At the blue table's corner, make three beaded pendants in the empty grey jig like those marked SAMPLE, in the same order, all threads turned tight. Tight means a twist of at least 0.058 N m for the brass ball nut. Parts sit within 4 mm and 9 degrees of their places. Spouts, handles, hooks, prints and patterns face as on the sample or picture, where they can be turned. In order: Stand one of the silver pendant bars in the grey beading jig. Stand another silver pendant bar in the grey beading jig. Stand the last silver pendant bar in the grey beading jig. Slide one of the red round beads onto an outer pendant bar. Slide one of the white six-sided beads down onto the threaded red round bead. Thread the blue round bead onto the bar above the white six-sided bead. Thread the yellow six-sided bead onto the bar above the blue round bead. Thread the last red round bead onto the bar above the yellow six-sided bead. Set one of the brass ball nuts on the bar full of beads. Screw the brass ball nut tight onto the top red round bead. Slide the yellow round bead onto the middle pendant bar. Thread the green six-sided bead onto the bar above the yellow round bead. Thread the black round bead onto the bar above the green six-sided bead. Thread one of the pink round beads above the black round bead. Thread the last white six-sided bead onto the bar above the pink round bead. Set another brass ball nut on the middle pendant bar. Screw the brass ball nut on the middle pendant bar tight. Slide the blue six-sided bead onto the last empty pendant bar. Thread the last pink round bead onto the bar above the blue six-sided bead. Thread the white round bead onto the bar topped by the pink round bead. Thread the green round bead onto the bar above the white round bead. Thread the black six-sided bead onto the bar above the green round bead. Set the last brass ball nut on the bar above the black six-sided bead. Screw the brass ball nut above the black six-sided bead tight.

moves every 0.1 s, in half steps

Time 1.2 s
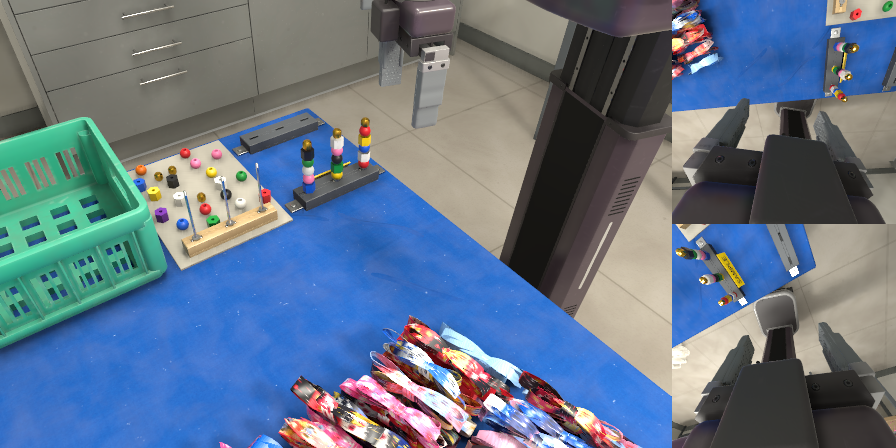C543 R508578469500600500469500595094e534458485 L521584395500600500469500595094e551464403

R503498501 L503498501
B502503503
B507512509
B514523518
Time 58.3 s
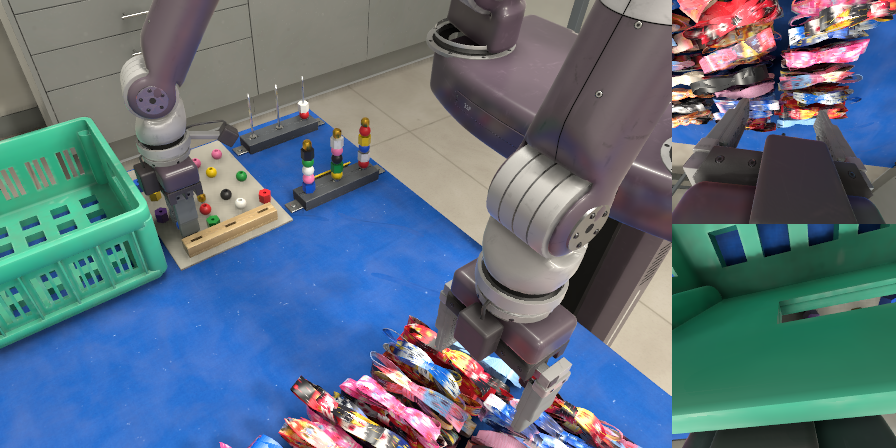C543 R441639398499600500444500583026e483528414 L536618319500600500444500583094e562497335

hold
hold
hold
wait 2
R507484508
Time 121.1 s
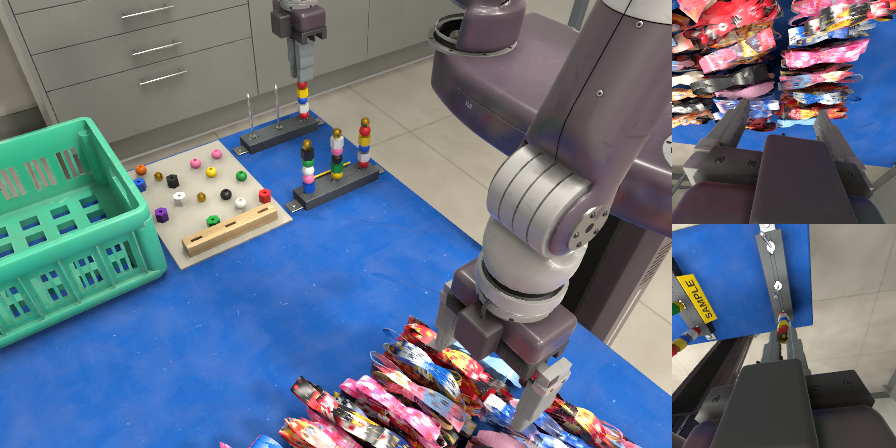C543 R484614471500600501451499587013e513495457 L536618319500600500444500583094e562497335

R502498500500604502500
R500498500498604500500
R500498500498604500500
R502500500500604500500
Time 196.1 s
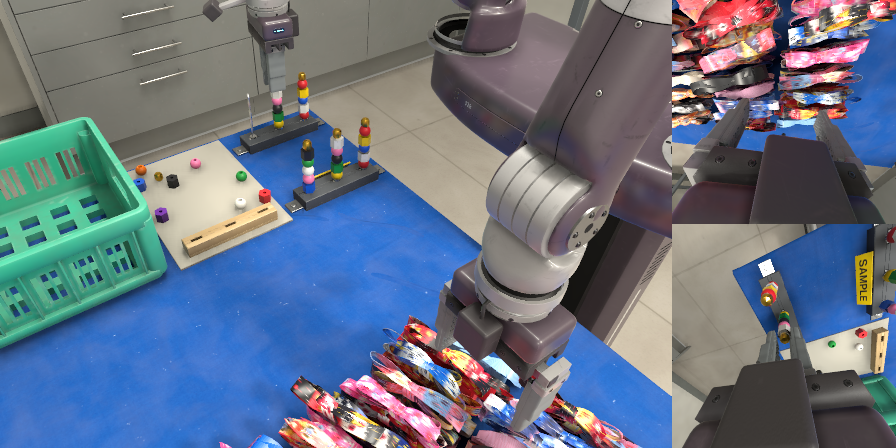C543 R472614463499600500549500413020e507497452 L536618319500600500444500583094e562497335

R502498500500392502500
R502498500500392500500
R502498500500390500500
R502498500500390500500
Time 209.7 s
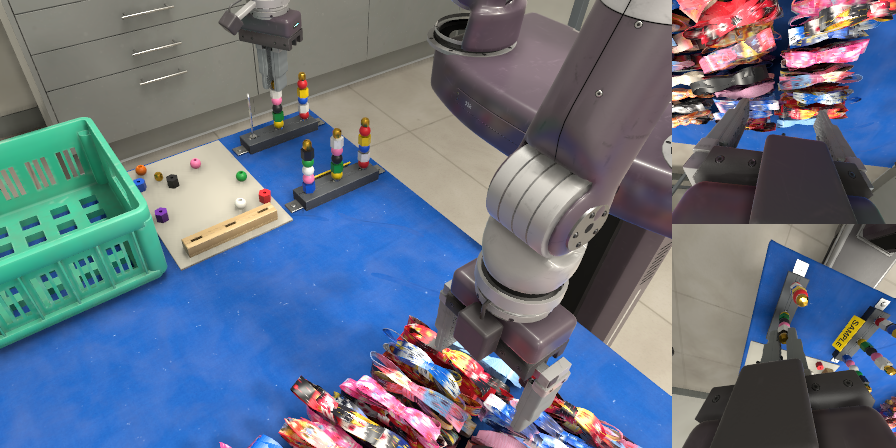C543 R472614463499600500589501455013e507497452 L536618319500600500444500583094e562497335

R502498500500536500500
R502498500500534500500
R502498500500526500500
R502498500500518500500
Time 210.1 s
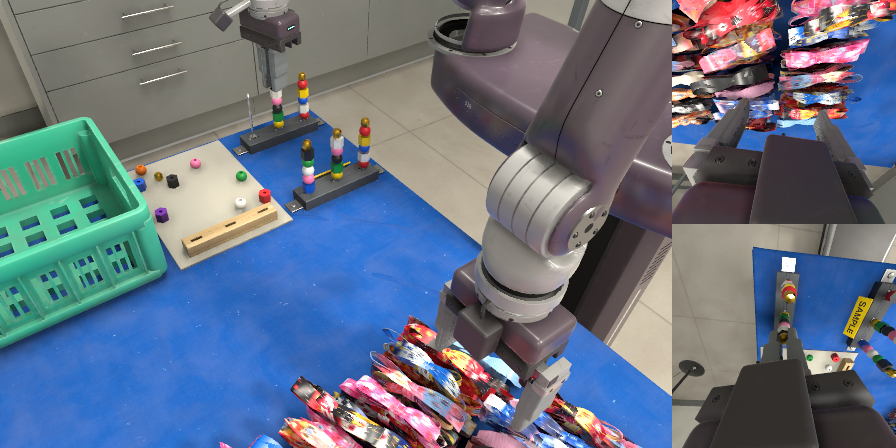C543 R472614463499600500576500435013e507497452 L536618319500600500444500583094e562497335

R502498500500512502500
R504498500500512502500
R504498500500512500500
R502498500500496500500
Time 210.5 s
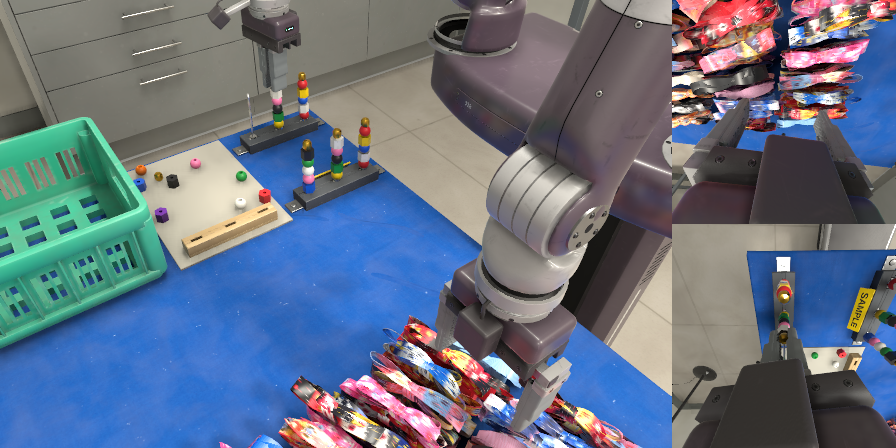C543 R472614463499600500570501428013e507497452 L536618319500600500444500583094e562497335

hold
hold
hold
hold
R502498500500500500514
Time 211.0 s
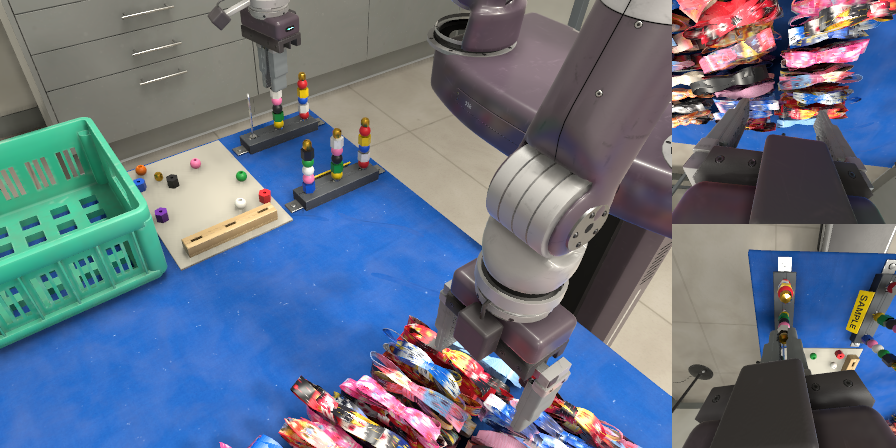C543 R472614463499600500572501431013e507497452 L536618319500600500444500583094e562497335

hold
hold
hold
R502498500500488502500
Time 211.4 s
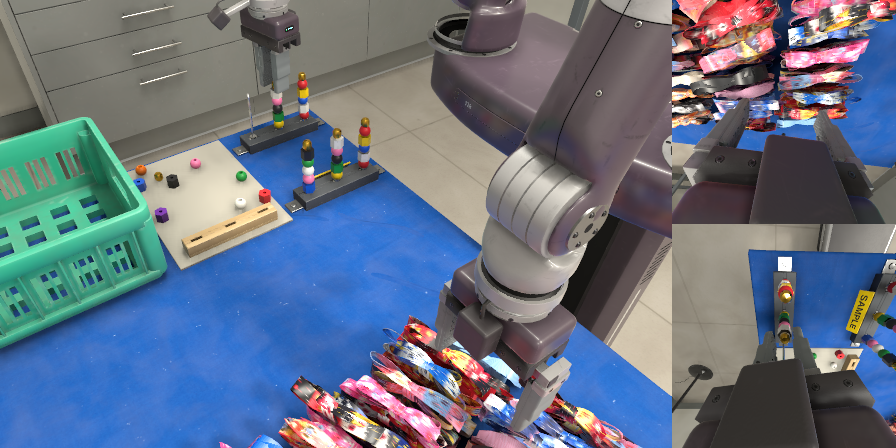C543 R472614463499600500573501432027e507497452 L536618319500600500444500583094e562497335

R502498500500448502500
R504498500500412500500
R504498500500400500500
R502498500500398500500
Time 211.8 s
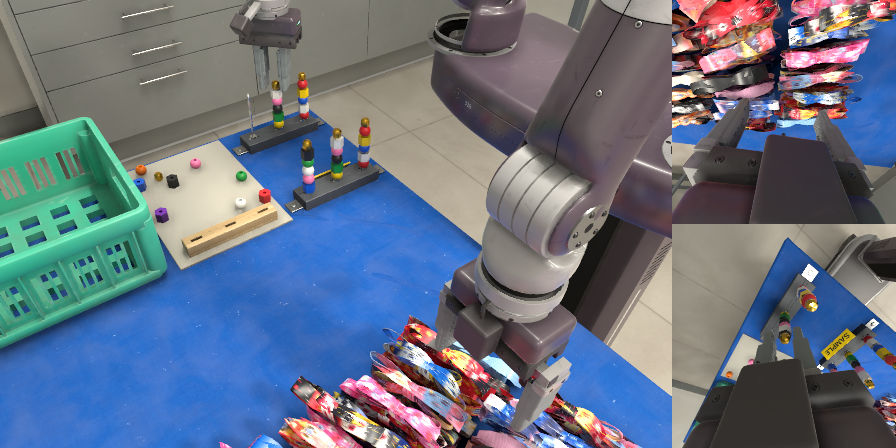C543 R472614462499600500599501490027e507497452 L536618319500600500444500583094e562497335

R502498502502398500500
R502498500502398500500
R502498500500398500500
R502498500500396500500
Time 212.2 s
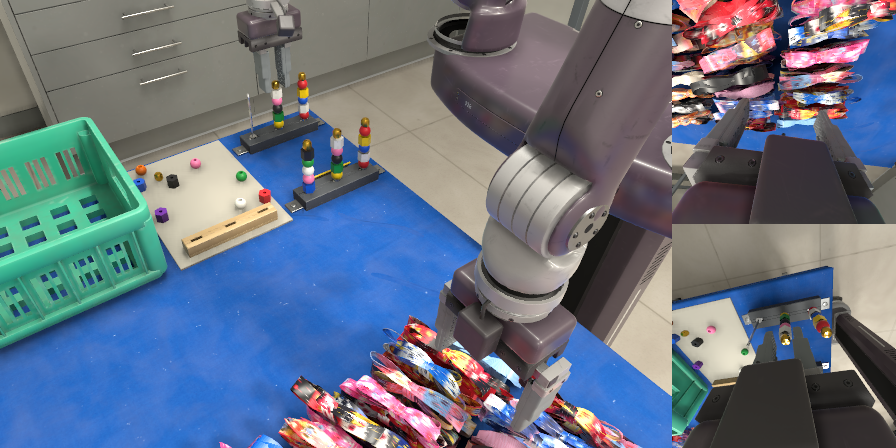C543 R472614463499600500577501563027e507498452 L536618319500600500444500583094e562497335

R502498500500396502500
R502494500500410502500
R502480500500444502500
R491468493500472504500
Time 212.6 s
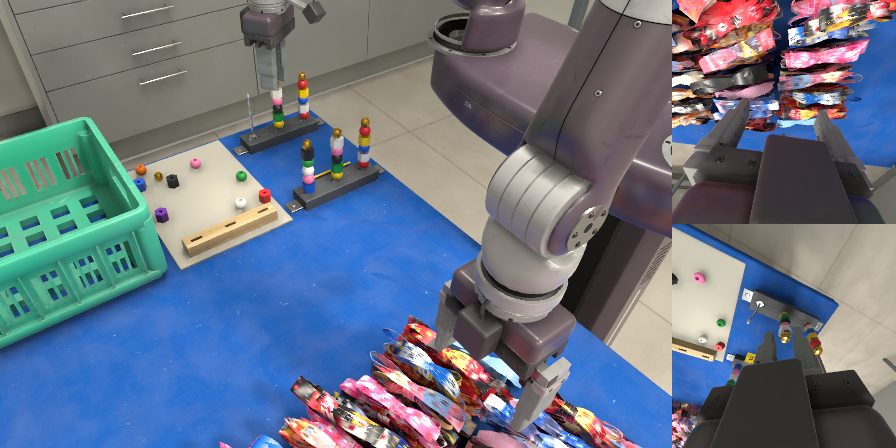C543 R471612462497600500532501595027e508496452 L536618319500600500444500583094e562497335

R466472474500476506500
R445484456499472508500
R428500445499470508500
R417512440499468510500
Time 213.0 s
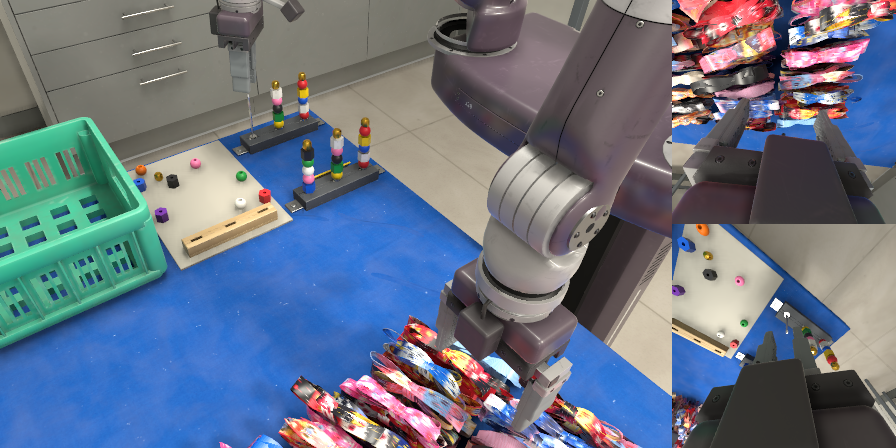C543 R458610452492600499511502599027e505497447 L536618319500600500444500583094e562497335

R417522440499468510500
R419526440499468510500
R421530439497468510500
R421532439497468512500
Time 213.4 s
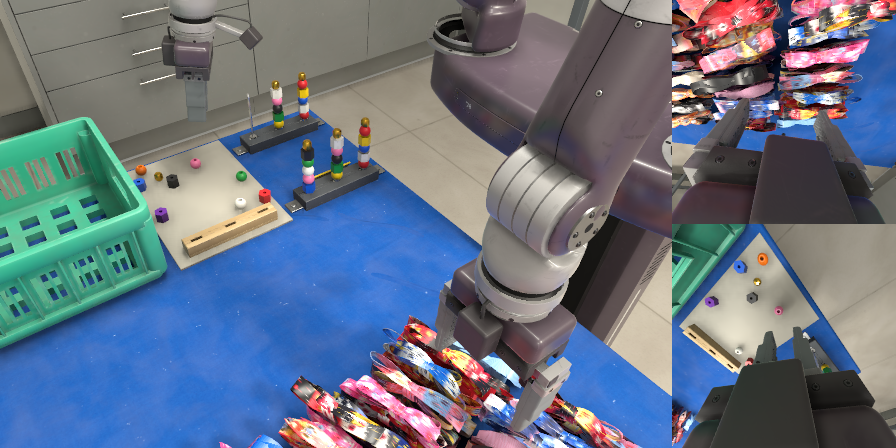C543 R440616439487599495486503599027e494506441 L536618319500600500444500583094e562497335

R422534441499468512500
R424536443499468510500
R426540443497468510500
R432542449497470512500
